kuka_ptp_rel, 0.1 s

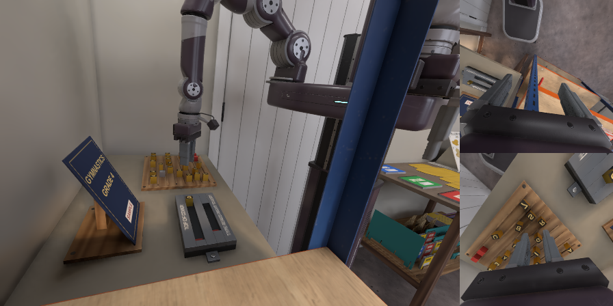R joints 14 54 17 109 -2 1 40, 379 -270 925, 0 0 -100, 79 62 0, 28. L joints 5 2 24 139 0 14 -6, 269 208 1111, 0 0 -100, 0 100 0, 94. Torso joints 881. Base. Camera 672 307 1166, -60 -74 -30, -79 60 11

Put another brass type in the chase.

R: PTP_REL {A1 4.41, A2 4.57, A3 -8.77, A4 5.16, A5 -6.86, A6 -0.87, A7 -5.19}
L: PTP_REL {A1 0.01, A2 0.02, A3 -0.06, A4 0.03, A5 0.01, A6 0.02, A7 -0.02}
